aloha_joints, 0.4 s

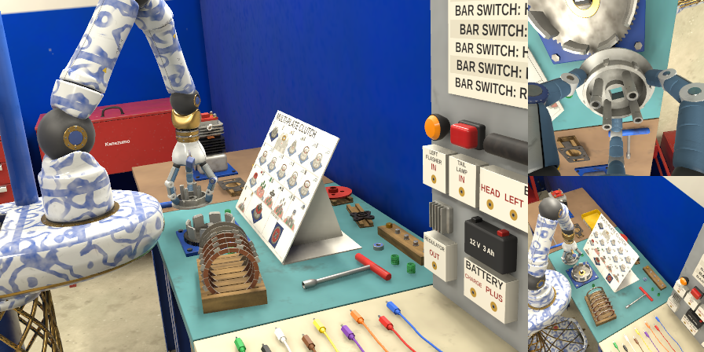R joints -21 28 20 128 -13 27 -93, 327 230 891, -5 4 -100, -80 60 6, 76, tips 0 -47 146, 39 23 146, -39 23 146. Torso joints 575. Base. Camera 131 -1246 1355, 25 93 -28, 96 -28 -9
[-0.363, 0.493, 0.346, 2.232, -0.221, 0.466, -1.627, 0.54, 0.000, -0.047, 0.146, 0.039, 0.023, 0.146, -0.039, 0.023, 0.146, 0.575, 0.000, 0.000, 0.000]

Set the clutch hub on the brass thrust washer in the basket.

[-0.147, 0.452, 0.321, 2.332, -0.219, 0.412, -1.747, 0.43, 0.000, -0.028, 0.142, 0.019, 0.011, 0.141, -0.017, 0.009, 0.140, 0.575, 0.000, 0.000, 0.000]
